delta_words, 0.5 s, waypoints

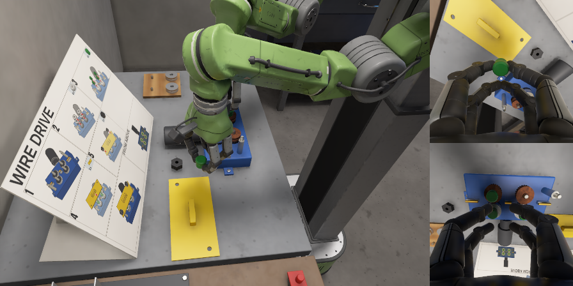R 51 507 609, 0 100 1, 19 1 -98, 25, tips 18 -20 147, 18 20 146, -18 21 146, -18 -21 146. L 12 509 421, 0 100 1, -67 0 74, 13, tips 18 13 146, 18 -16 146, -18 -5 144, -18 5 144. Base. Camera 635, 4 74 67, 100 -6 0

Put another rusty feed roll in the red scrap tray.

R right 30 down 52 near 49 tipnear 1 open 1t500500500i500500500m500500500r500500500 L left 25 near 48 tipnear 1 cw 1 close 13t500475486i500536479m500528481r500472481 B500500500
